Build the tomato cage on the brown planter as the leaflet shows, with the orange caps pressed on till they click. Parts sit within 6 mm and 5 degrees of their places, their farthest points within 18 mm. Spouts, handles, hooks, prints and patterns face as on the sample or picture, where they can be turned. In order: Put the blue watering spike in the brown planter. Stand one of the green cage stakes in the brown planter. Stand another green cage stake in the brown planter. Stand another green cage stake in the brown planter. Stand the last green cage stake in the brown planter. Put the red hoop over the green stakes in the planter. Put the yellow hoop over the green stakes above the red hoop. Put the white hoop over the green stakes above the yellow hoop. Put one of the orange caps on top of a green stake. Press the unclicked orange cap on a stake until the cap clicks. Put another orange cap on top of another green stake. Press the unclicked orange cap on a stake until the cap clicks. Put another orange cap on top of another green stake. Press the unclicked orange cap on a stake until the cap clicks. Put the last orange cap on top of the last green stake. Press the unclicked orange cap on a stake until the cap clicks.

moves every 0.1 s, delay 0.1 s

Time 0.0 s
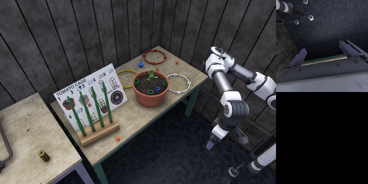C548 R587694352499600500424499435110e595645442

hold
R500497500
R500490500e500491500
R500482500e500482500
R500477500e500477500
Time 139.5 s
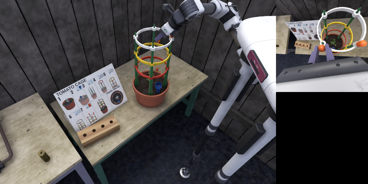C548 R523633466452581535559500581022e618614498

hold
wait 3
R494504504
R489508508
R487510510
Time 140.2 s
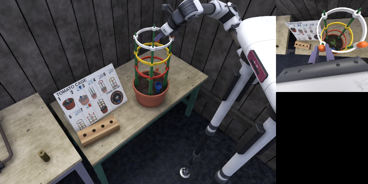C548 R521634467452581535559500581022e618614498

R488510508e493508501
R492509505e494507501
R496510503e497506502
R499511501
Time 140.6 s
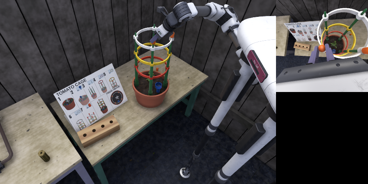C548 R517638470452581535559500581022e616617499

R500512500
R500512500
R501511500
R501507500
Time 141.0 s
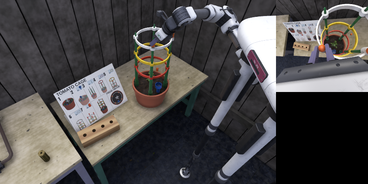C548 R517642470452580535559500581022e616619500

R500507500500501499500
hold
hold
R499504501499500499513
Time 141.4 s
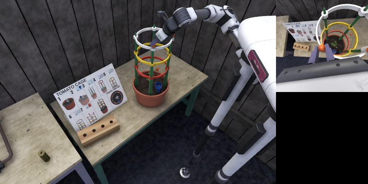C548 R517642470452580536560500580022e616619500

R499501502
hold
R500500500500500498500
R500498499498500496500
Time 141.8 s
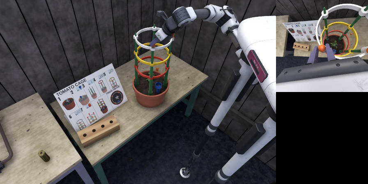C548 R517643470452581535560500580033e616619500

R499495499494500492500
R499492499490499487500
R499488498487499484500
R499487498486500482500
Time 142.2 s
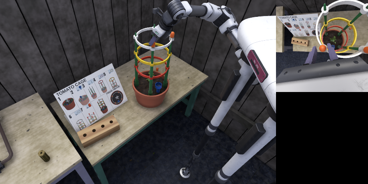C548 R516640470465590526559500580035e612618498

R499487498487500483500
R500491498491499487500
R500494499494500491465
hold
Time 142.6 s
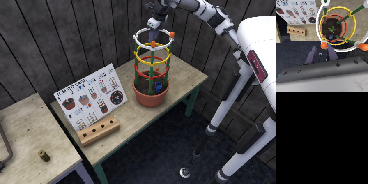C548 R516636469485598511559500581035e603616491

R500499500499500499500
hold
hold
hold
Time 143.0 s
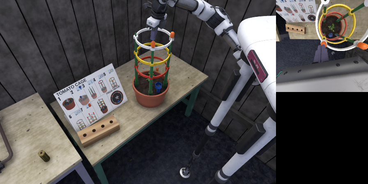C548 R516635469487599509559500580000e601616490

R500501500
R500505500
R499510500
R498513501500500499500
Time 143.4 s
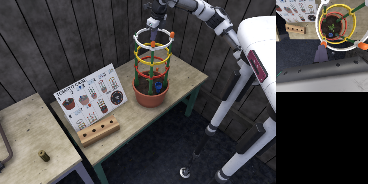C548 R516636469487599509559500580000e601616490

R498514501
R498513501500500499500
R497517502
hold
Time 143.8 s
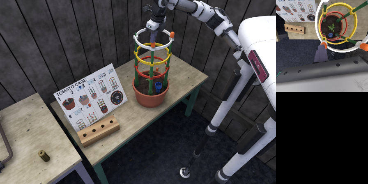C548 R516639469488599510559499580000e601618491

R497517503499500499500
hold
hold
R497519503
R497522503e499513506
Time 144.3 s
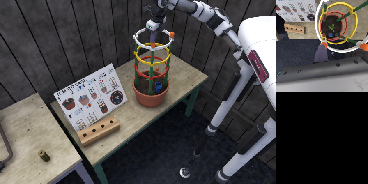C548 R516639469488599509559499581000e601618490

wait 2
R496522504
hold
R497521504
R498513503
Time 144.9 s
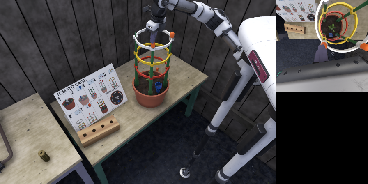C548 R516639469488599509559499581000e600619491

R500503502
R501487502
R504472501
R514469498500501500500
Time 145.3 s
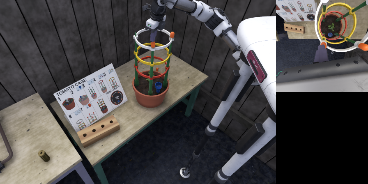C548 R516636469489599509559499580000e600618490

R525478498500503500500
R539487500500505500500
R552489499500506500500e537497521
R560489497500506500500e542498521
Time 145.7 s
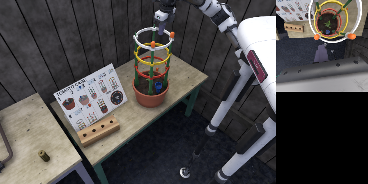C548 R529627469489599509563500577000e607612491

R561490497500506500500e546496518
R561490498500506499500e549492513
R561490498500507499500e552489508
R561490497500507499500e554489504
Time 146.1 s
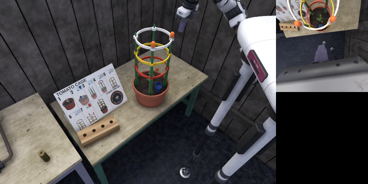C548 R554622468490599510570500571000e626610499

R560490496500506499500e554490501
R555490497500506499500e551490497
R548492497500505499500e547492495
R535494498499504499500e536494494
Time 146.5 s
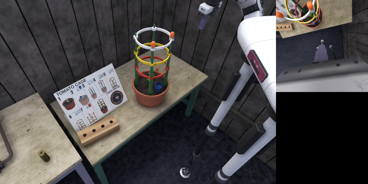C548 R578618467491599511576500565000e649606500

R523496499e524496495
R511498499
hold
R500500500500501500500
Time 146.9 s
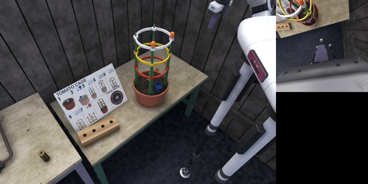C548 R587617466491599511578500563000e660604498

hold
hold
B501500501
B505499506
B513499515
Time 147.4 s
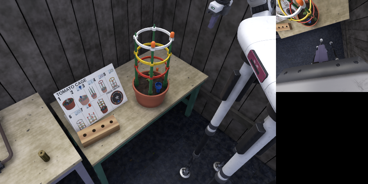C548 R587617466491599511578500562000e660604498

B524498527
B534497538
B542496548
B549496557
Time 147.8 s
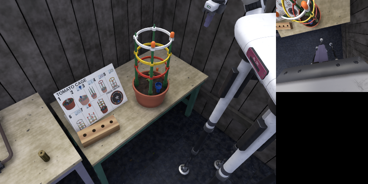C548 R581616470491599510574500567000e652604507

B556496565
B561497571
B565497575
B567497577
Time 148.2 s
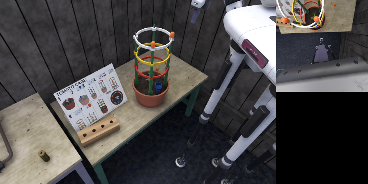C548 R565616480489599508560500580000e628604529

B567496578
B566497577
B564497575
B561497571
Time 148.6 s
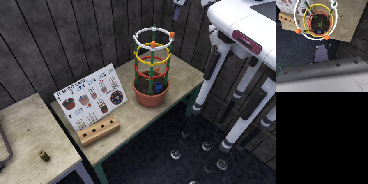C548 R543617487487599505540500591000e593604549

B556496565
B550496557
B542497548
B533497539
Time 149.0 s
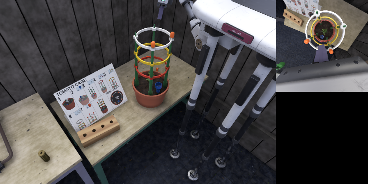C548 R523617489487599503522500598000e561604559

B523498528
B514498517
hold
hold
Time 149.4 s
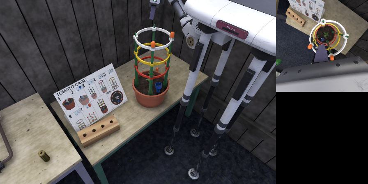C548 R514617488486599502513500599000e545604562

hold
hold
hold
hold
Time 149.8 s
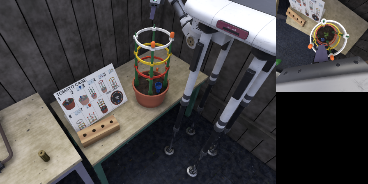C548 R515617488486599502513500599000e545604562

hold
hold
R500503500e500503500
R500511500e500511500
R500518500e500519500
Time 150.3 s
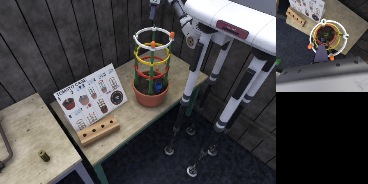C548 R514617488486599502513500599000e545604562

R500521500e500522500
R500519500e500519500
R500512500e500513500
hold
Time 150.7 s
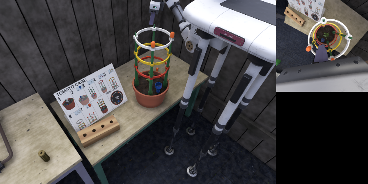C548 R514625488486599502513500599000e545613562

hold
hold
R500501500
hold
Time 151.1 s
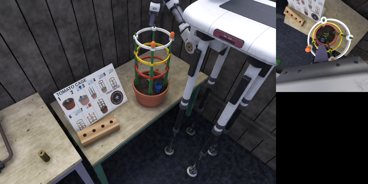C548 R514626488486599502513500599000e545614562

R499502504500500500540
R497504513500500500540
R495506526500499499540
R493510539500498499540
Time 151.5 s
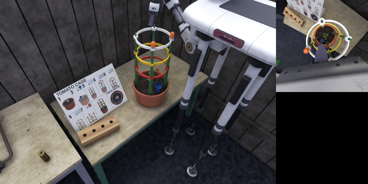C548 R514627492486599502513500599003e546615564

R491513549500498499532
R489515556500498499500
R489517558500498499500e540516526
R491520558500498498500e549508521
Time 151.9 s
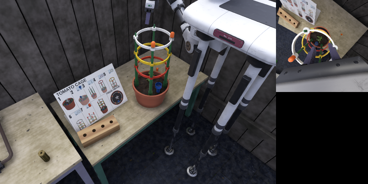C548 R509633513488599501510500600042e557622575

R493525555500498498500e552503515
R496531553500498499500e549506512
R500537549500498499500e540516513
R504543544500498499500e537518511
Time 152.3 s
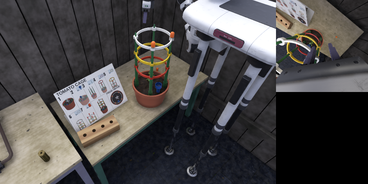C548 R507645537490600500507500600042e577625582

R507548538500498499500e534523511
R511552532500497499500e537519507
R514555526e535518504
R516556521501498499500
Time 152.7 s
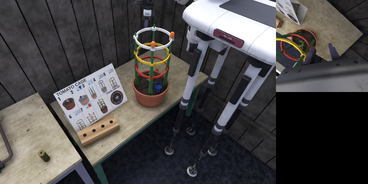C548 R511666553492600500503500600042e592634586

R517557517501498499500
R518558515500498499500
R519558514500498499500
R519558514500498499500
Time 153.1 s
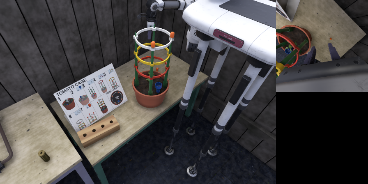C548 R518691560494600500500500600042e605646589

R519558514500498499500
R519558514500498498500
R519557515
R518557515500499499500
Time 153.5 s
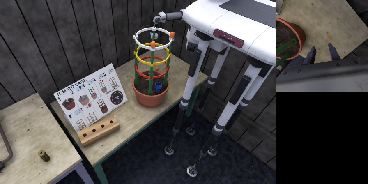C548 R527716566496600500496500600042e615660588

R518558514500498499500
R519558514e519529490
R519558515501498499500e517527490
R519558515501498499500e514524490
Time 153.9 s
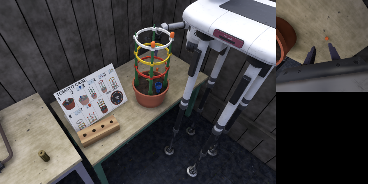C548 R535741572498600500494500600042e624672584

R518555514500498499500e512522490
R516551513500498499500e510520491
R513542510e506517493
R510530508
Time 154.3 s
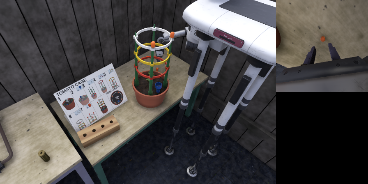C548 R542764577500600500490500600042e630682580

R506517505
R503507502
hold
hold
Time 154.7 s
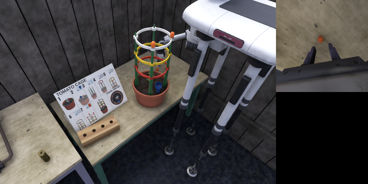C548 R544770579500600500490500600042e631685579

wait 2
R496508498
R493517496
R493526495
R495530497500500499460
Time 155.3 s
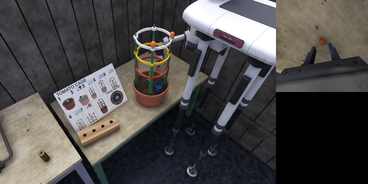C548 R543775578500600500490500600042e629687579

R497526498500500500460
R498518499500500500460
R500509500
R500503500500500500461
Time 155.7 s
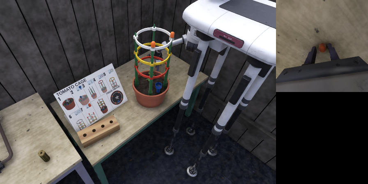C548 R541784577500600500490500600031e626693579

hold
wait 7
R501501500
hold
hold
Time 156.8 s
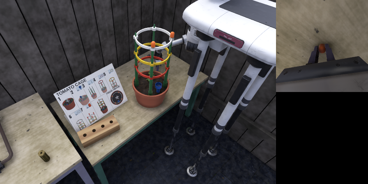C548 R542785577500600500490500600023e626693579

R500491500e503498499
R499480499
R496466496
R492456493
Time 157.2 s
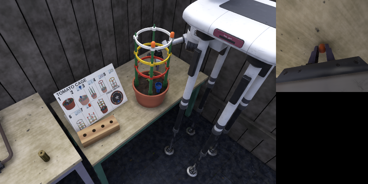C548 R541779577500600500490500600023e627692579

R485449488
R480446484e486483511
R478445482
R479445482
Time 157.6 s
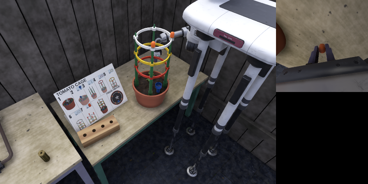C548 R535757571500600500491500600023e624683583

R478445482
R478445482
R477445482e471477511
R477445482500500500500e467478509
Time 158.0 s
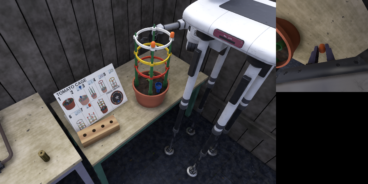C548 R525734564500600500491500600023e614674588

R478445482
R478446482
R478446482
R477445482e466458499
